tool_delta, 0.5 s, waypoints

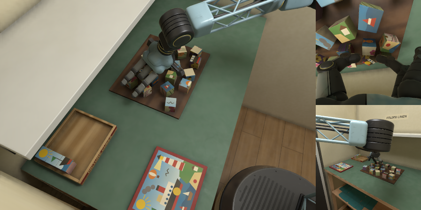R -18 672 582, -27 94 22, -68 -3 -73, 39, tips 0 -33 158, 30 124 157, 0 30 160, -30 123 158. Camera 738, 1 84 54, 100 -1 0

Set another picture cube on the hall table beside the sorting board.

R506501513497500504500t500501500i500500500m500500500r500501499
